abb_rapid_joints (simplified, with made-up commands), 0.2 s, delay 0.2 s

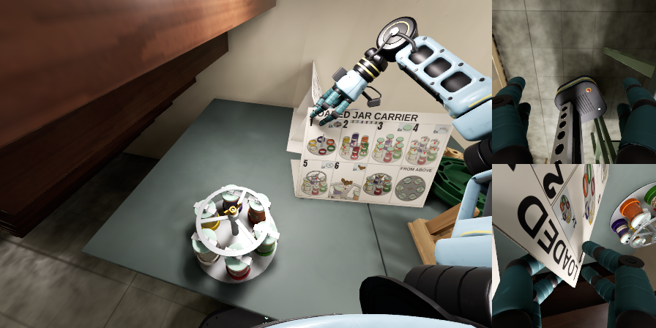R joints 106 67 -88 74 -59 93 50, 520 -355 246, 14 51 -85, -82 54 19, 19, tips 19 -18 131, 19 17 131, -19 18 131, -19 -18 131. L joints 88 133 -78 130 -82 97 -33, 203 498 132, 0 0 -100, 87 -50 0, 112, tips 19 66 131, 19 -66 131, -19 -66 131, -19 66 131. Torso joints 594. Base. Head -15 46. Camera 129 -21 515, 67 -18 -72, -26 -97 0
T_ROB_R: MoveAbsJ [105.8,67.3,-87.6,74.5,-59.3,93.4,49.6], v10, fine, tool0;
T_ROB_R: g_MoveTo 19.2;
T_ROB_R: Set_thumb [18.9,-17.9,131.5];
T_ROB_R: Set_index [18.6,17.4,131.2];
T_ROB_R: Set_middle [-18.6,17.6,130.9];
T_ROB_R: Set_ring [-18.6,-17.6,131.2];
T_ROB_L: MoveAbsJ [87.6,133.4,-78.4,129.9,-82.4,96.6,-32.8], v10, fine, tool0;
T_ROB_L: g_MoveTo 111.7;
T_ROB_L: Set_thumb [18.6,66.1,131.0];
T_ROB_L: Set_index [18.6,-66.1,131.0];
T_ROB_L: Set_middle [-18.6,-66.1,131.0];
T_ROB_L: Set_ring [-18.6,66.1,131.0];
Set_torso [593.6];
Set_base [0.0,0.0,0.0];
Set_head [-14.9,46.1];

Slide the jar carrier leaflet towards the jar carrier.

T_ROB_R: MoveAbsJ [105.8,67.3,-87.6,74.3,-59.3,93.6,49.5], v10, fine, tool0;
T_ROB_R: g_MoveTo 1.4;
T_ROB_R: Set_thumb [18.9,-7.7,130.5];
T_ROB_R: Set_index [18.6,9.0,131.2];
T_ROB_R: Set_middle [-18.6,10.8,130.9];
T_ROB_R: Set_ring [-18.6,-9.2,131.2];
Set_base [-0.1,0.0,0.0];
Set_head [-15.0,46.1];
